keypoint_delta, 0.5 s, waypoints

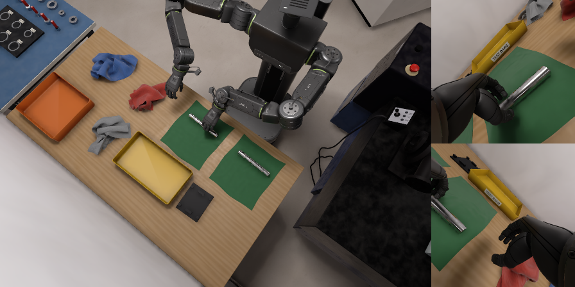R -183 1162 594, 0 100 0, -57 -1 -82, 30, tips 13 18 105, 18 60 106, 3 60 105, -10 61 102, -23 64 92. L -35 1226 467, -1 100 -1, 66 1 75, 28, tips 13 -20 104, 18 -60 105, 3 -62 105, -10 -61 102, -23 -63 92. Base. Camera 2095, 0 96 28, 100 0 0

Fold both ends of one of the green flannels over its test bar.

R577559482499499492500498503t500502500i500501500m500499499r500499500l500499500 L570506494496499496505499500t499501501i500500500m500502500r500501500l500501500 B500500500
